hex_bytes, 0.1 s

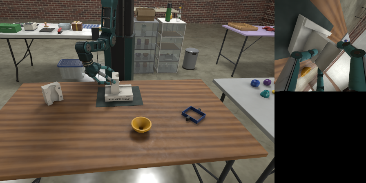R -141 511 911, 77 64 9, 63 -77 8, 76, tips 0 -18 153, 53 31 154, -53 30 154. Base. Camera 623, 2 54 84, 100 -5 0

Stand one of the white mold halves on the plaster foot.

7FE7FB80680080080043880077681F81480C7FC7ED80C7FC800800800
